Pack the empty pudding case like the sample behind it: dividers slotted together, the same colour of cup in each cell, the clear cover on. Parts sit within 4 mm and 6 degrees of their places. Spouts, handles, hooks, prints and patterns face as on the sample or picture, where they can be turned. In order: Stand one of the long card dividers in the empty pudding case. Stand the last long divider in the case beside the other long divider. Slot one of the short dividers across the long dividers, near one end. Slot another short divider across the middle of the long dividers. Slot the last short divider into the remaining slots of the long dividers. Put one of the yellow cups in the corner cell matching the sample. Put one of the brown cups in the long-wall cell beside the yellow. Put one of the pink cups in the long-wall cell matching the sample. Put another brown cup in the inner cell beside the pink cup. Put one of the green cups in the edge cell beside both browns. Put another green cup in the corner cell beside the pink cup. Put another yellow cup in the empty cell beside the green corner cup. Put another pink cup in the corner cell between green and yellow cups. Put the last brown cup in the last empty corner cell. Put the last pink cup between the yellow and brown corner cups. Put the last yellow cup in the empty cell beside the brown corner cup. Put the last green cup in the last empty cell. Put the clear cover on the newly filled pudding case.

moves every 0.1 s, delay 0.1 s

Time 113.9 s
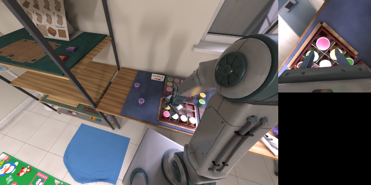C554 R556661323500600500450500587062e547527277

R549499536
R550500536
R549500536
R548500537
R548500537
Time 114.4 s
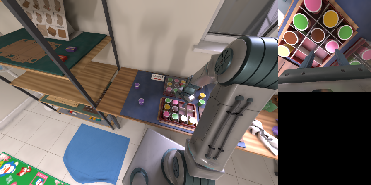C554 R580660341499600500450500587062e557533288

R548500536500500499500
R548500536
R548500536
R548500536
R548500537
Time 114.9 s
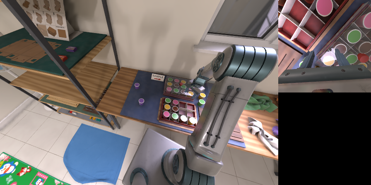C554 R604660359500600499450500587062e568543301

R548500537
R548500537
R548500536
R547500536
R546501536
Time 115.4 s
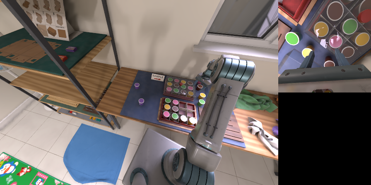C554 R627660378500600499451500587062e581560312

R539504531
R526508521
R513508511501499499500
R505504504
hold
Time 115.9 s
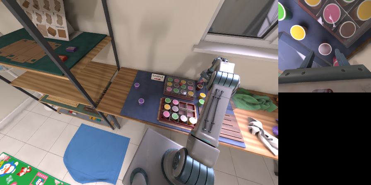C554 R641664388500600500450500587062e592581319

R500500500500500500500
hold
hold
R499507500
R498515500
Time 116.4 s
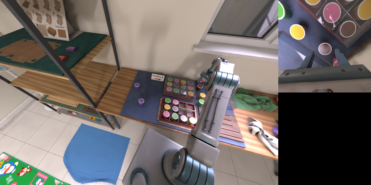C554 R642664389500600500450500587062e592581319

R497521500
R499519500
R500512500
hold
hold
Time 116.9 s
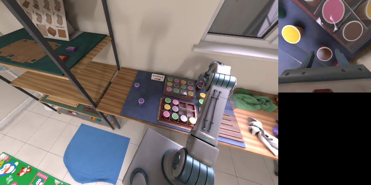C554 R641672389500600500450500587062e593585321

R500499500500500500481
hold
hold
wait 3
R500492500
R499482499
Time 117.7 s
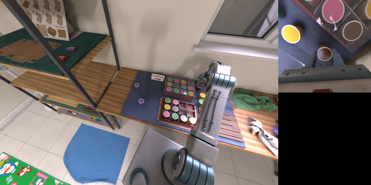C554 R641672389500600500450500587045e593585321

R497465496
R494455491
R488457483
R481470474
R474485464
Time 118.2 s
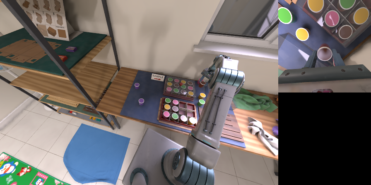C554 R639656385500600500450500587045e589572316

R469494456
R466499452
R465500451
R464500452
R465500451
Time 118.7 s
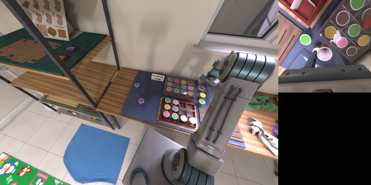C554 R624652365500600500450500586045e578549303

R465500451
R466501452
R470505459500501501500
R477511468
R486516481
